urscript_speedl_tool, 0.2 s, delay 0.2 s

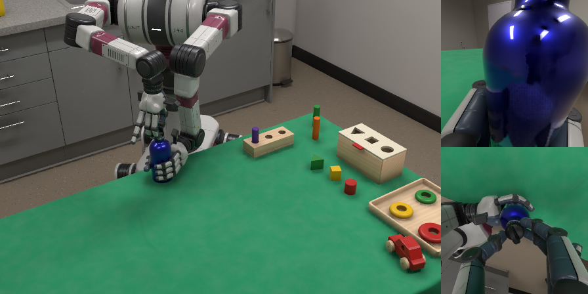R -221 920 1589, 0 100 0, -45 0 -89, 26, tips 0 -22 146, 23 19 147, 0 22 147, -23 100 132. L -224 1046 1544, -45 4 -89, -89 0 46, 24, tips 0 38 143, 23 -4 145, 0 -4 145, -23 -5 145. Camera 1100, -1 53 85, 100 2 0

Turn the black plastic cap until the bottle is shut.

speedl(in_tool([0.003, -0.012, 0.003, 0.01, 0.00, 1.62]), a=5) # right
rq_move(237) # right
set_thumb([0.000, 0.000, 0.000]) # right
set_index([0.000, 0.000, 0.000]) # right
set_middle([0.000, 0.000, 0.000]) # right
set_ring([0.000, -0.024, 0.018]) # right
speedl(in_tool([0.000, 0.000, 0.000, 0.00, 0.00, 0.00]), a=5) # left
rq_move(235) # left
set_thumb([0.000, 0.000, 0.000]) # left
set_index([0.000, 0.000, 0.000]) # left
set_middle([0.000, 0.000, 0.000]) # left
set_ring([0.000, 0.000, 0.000]) # left
